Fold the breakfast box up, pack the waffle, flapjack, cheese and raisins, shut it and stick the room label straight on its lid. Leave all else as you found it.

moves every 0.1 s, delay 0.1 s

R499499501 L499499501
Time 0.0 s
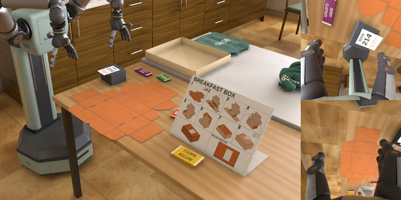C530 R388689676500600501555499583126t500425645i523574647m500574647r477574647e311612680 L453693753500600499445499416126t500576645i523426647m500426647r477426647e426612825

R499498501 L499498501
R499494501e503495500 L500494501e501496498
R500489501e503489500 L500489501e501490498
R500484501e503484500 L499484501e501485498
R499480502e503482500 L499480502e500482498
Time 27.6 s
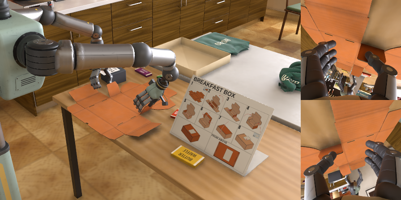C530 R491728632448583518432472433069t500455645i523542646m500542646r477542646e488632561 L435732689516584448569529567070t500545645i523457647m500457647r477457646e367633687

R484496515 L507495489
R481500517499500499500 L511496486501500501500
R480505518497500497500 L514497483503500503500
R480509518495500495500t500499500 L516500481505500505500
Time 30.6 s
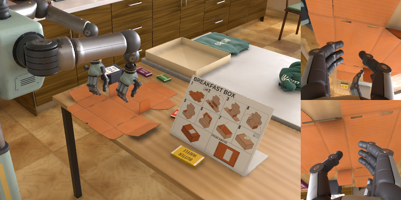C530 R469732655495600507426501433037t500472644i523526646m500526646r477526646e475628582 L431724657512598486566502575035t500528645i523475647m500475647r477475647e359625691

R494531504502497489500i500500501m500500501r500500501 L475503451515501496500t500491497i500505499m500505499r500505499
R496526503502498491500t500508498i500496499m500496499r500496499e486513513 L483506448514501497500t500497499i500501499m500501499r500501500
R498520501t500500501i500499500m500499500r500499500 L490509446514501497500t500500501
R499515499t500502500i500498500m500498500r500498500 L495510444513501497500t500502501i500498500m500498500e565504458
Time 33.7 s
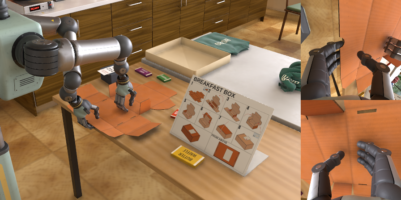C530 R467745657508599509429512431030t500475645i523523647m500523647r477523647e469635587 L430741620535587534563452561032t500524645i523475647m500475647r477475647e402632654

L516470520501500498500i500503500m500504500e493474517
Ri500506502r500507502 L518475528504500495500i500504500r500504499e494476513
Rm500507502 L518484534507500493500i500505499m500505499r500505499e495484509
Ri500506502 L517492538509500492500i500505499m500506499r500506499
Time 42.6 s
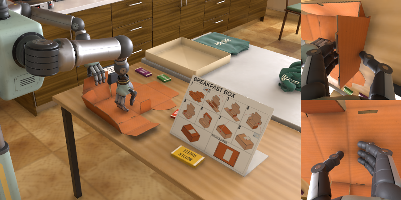C530 R468745658508599510428513431035t500473645i523526647m500525647r477525647e469635587 L427720678529590467440544567042t500530644i523470647m500470647r477470647e336630696

R506462485499501501500i500502500m500505500r500506500 L471507531
R512459473497502503500i500493499m500493499r500492499 L474506527t500501500e486497500
R517467460496502505500i500490499m500490499r500489499 L479506521e492497500
R519476454496503507500r500491498 L485502516
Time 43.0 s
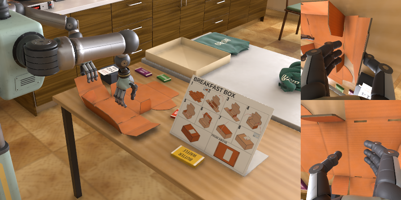C530 R471731649506600507427509432049t500469645i523535647m500536648r477537648e480624576 L413724693529590467441544567043t500531645i523470647m500470647r477470647e325629697

R514484453497502506500m500496499r500495499 L492484509503500502500
R506490454500501505500 L499466500505500505500
R499494456502501505500 L511460486509500507500
R495496455503501505500e518497455 L522464473512500510500
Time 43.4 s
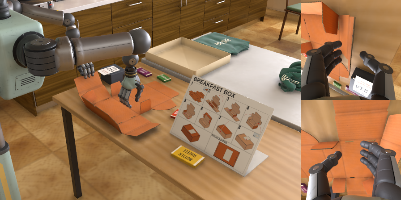C530 R475725632498600504425501434044t500469645i523531647m500530647r477530647e488621562 L411717697526592470439540568043t500531645i523470647m500470647r477470647e324626697

R490498458503502505500 L532480461512500511500
R485499460503505505500 L539496455512500511500e569487492
R478500464501507506500 L539510453512500511500e578487483
R473500467500509506500 L536518454511500510500e578487476
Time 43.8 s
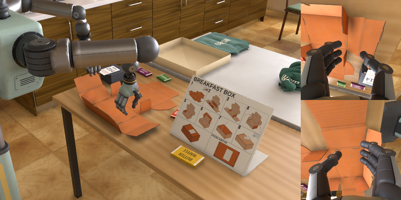C530 R471724614492599509422499437044t500469645i523530647m500530647r477530647e495620542 L423709682512598486435518573043t500531645i523470647m500470647r477470647e343619696

R470501470500510506500 L528530460509500508500e569499471
R468501472500510507500 L521540468507500505500e555514472
R467501472500510507500 L512549478504500503500e538529477
R468502474500510507500 L506552489502500501500e521539484
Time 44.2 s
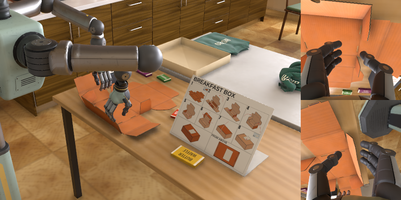C530 R457724599482598511414490451044t500469645i523530647m500530647r477530647e496623527 L437724664499600501433498575043t500531645i523470647m500470647r477470647e376622682

R469514480499510507500 L501547496
R472525488499509507500 L498538499
R484535501500504507500 L499525500
R500539514502497504500 L499515500
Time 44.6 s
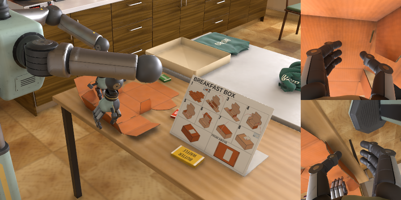C530 R445732592474596513409480463044t500469645i523530647m500530647r477530647e495632523 L438743662498600502433497574043t500531645i523470647m500470647r477470647e379634679

R518528523503486500500e498510526 L499511500
R531513530504478497500e499497534 L498510500
R531503539504478496500 L497510501
R520501544503481496500 L497510502501500501500i500497501m500497501
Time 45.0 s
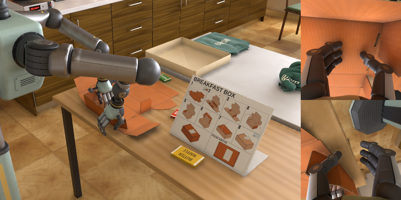C530 R454742602472595512420483443044t500469645i523530647m500530647r477530647e494633536 L439746662499600501433498575041t500531645i523472646m500472646r477472646e379635678

R497498545502489497500 Lr500497501
R475497538 Li500496502m500496502r500496502
R466497523 Lt500501501i500495502m500495502
R468497507t500499500 Lr500495502
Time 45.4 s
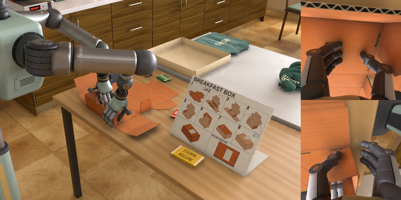C530 R452742618473596510428487432043t500469645i523530647m500530647r477530647e492634549 L439746662499600501434499575041t500531644i523472645m500472645r477472645e379635678

R481498500 Li500495502m500495502r500495502
R495499499 Li500495502m500495502r500495502
R511498501 Li500495502m500494502r500495502
R523497501t500500501 Lt500503500i500494502r500494502
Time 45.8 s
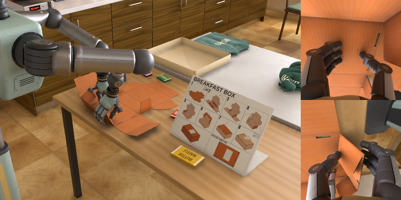C530 R444741620474596510428487432045t500468645i523530647m500530647r477530647e490636553 L439746662500600501434499575041t500530645i523472646m500472646r477472646e379635679

R530495495e505489491
R530494488 Li500494502m500494502r500494502
R523494485t500501500
R515495485 Li500494503m500494503
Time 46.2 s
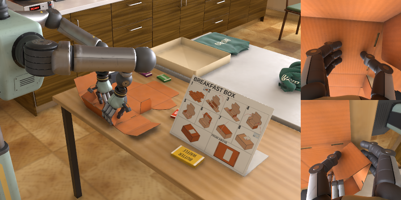C530 R456739617473596510428487432046t500468646i523530647m500531647r477530647e493631546 L439746662500600501434499575044t500533645i523471646m500471646r477471646e379635679

R507497491 Lt500499500r500494502
Lm500493502
Lm500493502r500494502
Rr500498500 Li500494502
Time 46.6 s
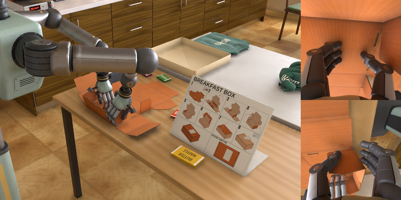C530 R459738614473596510428487432045t500468645i523530647m500530647r477531647e494630543 L438745662500600501434499575044t500532645i523471647m500471647r477471647e379635679

Lr500493502
Li500493502
R501500502 Lm500493502
R501500503r500498499
R501500502
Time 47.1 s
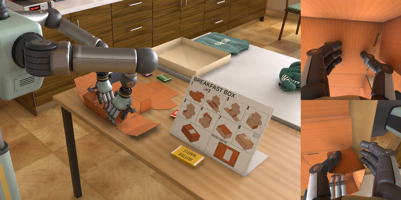C530 R459738614474596510428487432045t500468645i523530647m500530647r477531647e494630544 L438745662500600501434499575044t500532645i523470647m500470647r477470647e379635679

hold
hold
R508495489498509499500r500498500 Li500493501
R517490479496518499500 Lm500492501
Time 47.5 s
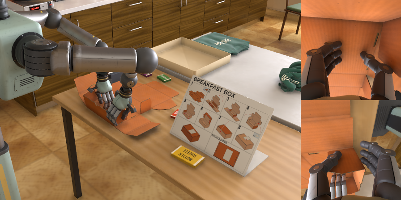C530 R460738614473596510428487432045t500468645i523530647m500530647r477530646e494630544 L438745662500600501434499575044t500532645i523470647m500470647r477470647e379635679

R522489479494524500500
R523492485493526502500r500501500
R523494491493527503500
R524495494493527504500
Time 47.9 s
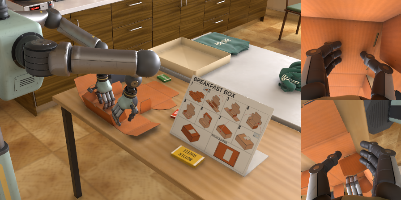C530 R468734607476597511410483460045t500468645i523530647m500530647r477529646e495629534 L438745662500600501434499575045t500532645i523470646m500470647r477470647e378635679

R523495495493526504500
R524495495493527504500 Lm500493502
R522496495495527504500e501498493
R522497495496527505500 Li500494502
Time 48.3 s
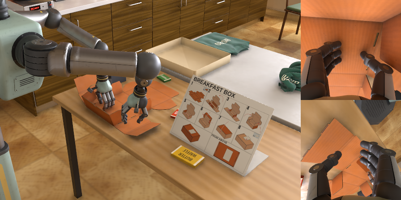C530 R480731604475596511404474506045t500468645i523530647m500530647r477530646e496629529 L438745662500600501434499575045t500532645i523470646m500470647r477470647e378635679

R522498495497527506500
R521500494498527506500 Lr500494501
R520501493501526507500
R518503494503525507500
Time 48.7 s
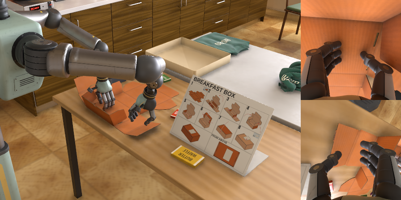C530 R489731602471594518417466544045t500468645i523530647m500530647r477530646e495631521 L438745662500600501434499575045t500532645i523470647m500470647r477470647e378635679

R515510494504524507500
R513517496504521506500
R508524498503513504500 Li500494502
R500526502
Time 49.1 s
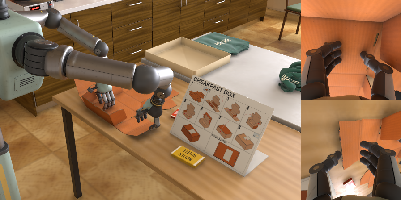C530 R496736600470590532439456566045t500468645i523530647m500530647r477530646e494636514 L438745662500600501434499575045t500532645i523470647m500470647r477470646e379635679

R490517511
R483506520
R480500524500500499500
R480499523e501502516 Lr500494502
